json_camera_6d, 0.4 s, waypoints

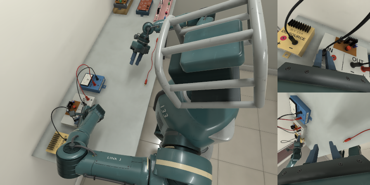R -26 -177 982, -37 83 42, 69 -6 72, 36. L -339 158 910, -68 32 66, 9 -86 51, 12. Base. Camera 909, -5 -51 -86
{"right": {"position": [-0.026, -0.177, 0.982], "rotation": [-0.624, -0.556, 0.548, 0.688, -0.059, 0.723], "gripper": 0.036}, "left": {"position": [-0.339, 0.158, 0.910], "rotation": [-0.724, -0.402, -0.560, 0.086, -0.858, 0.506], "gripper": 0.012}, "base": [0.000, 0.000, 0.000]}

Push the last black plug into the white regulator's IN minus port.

{"right": {"position": [-0.022, -0.174, 0.984], "rotation": [-0.606, -0.552, 0.572, 0.708, -0.047, 0.705], "gripper": 0.036}, "left": {"position": [-0.339, 0.158, 0.910], "rotation": [-0.726, -0.402, -0.558, 0.086, -0.858, 0.506], "gripper": 0.026}, "base": [0.000, 0.000, 0.000]}
